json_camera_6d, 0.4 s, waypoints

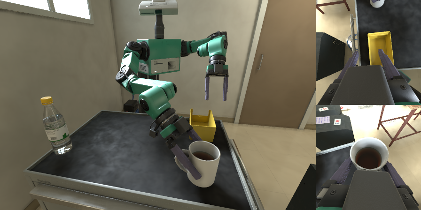R 123 161 399, 61 77 -18, -62 33 -71, 77. L 245 -31 614, -8 99 -10, -98 -6 20, 58. Camera 383, -1 -92 -40
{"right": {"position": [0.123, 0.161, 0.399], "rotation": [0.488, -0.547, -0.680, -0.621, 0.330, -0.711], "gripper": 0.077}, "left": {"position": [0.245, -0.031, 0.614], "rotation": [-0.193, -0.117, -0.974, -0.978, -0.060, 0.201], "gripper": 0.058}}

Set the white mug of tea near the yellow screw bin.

{"right": {"position": [0.122, 0.159, 0.399], "rotation": [0.494, -0.547, -0.676, -0.620, 0.323, -0.715], "gripper": 0.066}, "left": {"position": [0.245, -0.032, 0.615], "rotation": [-0.192, -0.117, -0.974, -0.978, -0.060, 0.200], "gripper": 0.058}}
